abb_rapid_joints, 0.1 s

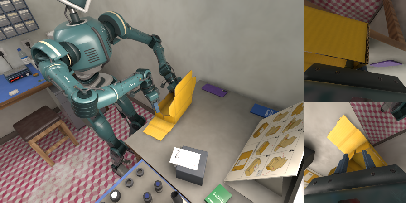R joints 79 22 -98 103 67 -77 32, 425 -25 114, 17 4 -99, -79 60 -11, 43. L joints 36 49 -69 105 18 -55 61, 499 209 31, 62 -8 -78, 12 99 0, 9. Torso joints 431. Base. Camera 792 -579 729, -43 63 -65, 87 47 -12
T_ROB_R: MoveAbsJ [78.5,21.6,-98.4,103.4,67.0,-77.1,32.4], vmax, fine, tool0;
T_ROB_R: g_MoveTo 42.8;
T_ROB_L: MoveAbsJ [36.2,49.0,-68.6,105.4,18.4,-54.6,60.6], vmax, fine, tool0;
T_ROB_L: g_MoveTo 9.0;
Set_torso [430.5];
Set_base [0.0,0.0,0.0];

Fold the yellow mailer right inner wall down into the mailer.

T_ROB_R: MoveAbsJ [77.9,25.0,-99.3,109.3,61.2,-77.0,40.0], vmax, fine, tool0;
T_ROB_R: g_MoveTo 27.8;
T_ROB_L: MoveAbsJ [36.2,49.1,-68.6,105.4,18.4,-54.5,60.6], vmax, fine, tool0;
T_ROB_L: g_MoveTo 0.0;
Set_base [0.1,0.0,0.0];
